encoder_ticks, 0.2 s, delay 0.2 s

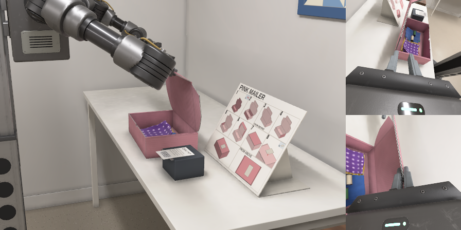R joints 57 44 -93 125 12 -41 -12, 530 -71 1087, 71 63 -32, 42 -1 91, 5. L joints 79 46 -113 74 -19 48 -132, 577 248 999, 1 -85 -53, -100 0 -1, 26. Torso joints 869. Base. Camera -32 -1623 1412, 33 90 -29, 94 -34 1
2699,2550,992,3472,2190,1582,1909,5,2952,2576,760,2888,1827,2598,543,26,869,0,0,2048

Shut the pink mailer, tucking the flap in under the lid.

2557,2517,1011,3429,2424,1680,1585,7,2952,2574,760,2886,1827,2599,543,26,868,0,0,2048
